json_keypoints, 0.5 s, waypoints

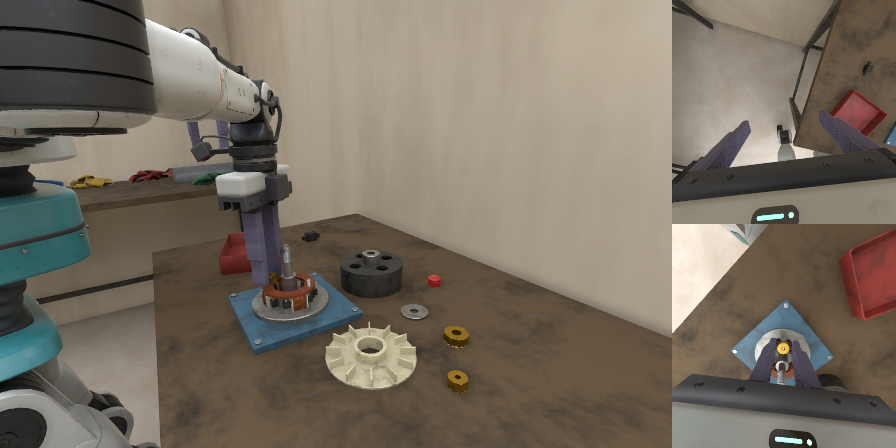R 285 -387 63, 0 -1 -100, 95 30 -1, 29. L 500 80 240, 0 0 -100, 0 -100 0, 128. Base. Camera -35 -801 292, 74 61 -29, 63 -78 -5
{"right": {"points": [285.4, -386.7, 182.7, 261.8, -394.7, 62.8, 308.0, -380.1, 62.5]}, "left": {"points": [499.8, 79.9, 359.8, 499.9, 5.8, 239.8, 499.8, 153.8, 239.8]}, "base": [0.0, 0.0, 0.000]}

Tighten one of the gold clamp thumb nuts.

{"right": {"points": [281.7, -388.4, 182.1, 278.2, -398.9, 62.2, 285.3, -380.2, 62.1]}, "left": {"points": [499.7, 79.6, 359.5, 499.7, 5.6, 239.5, 499.7, 153.6, 239.5]}, "base": [-0.1, -0.1, 0.000]}
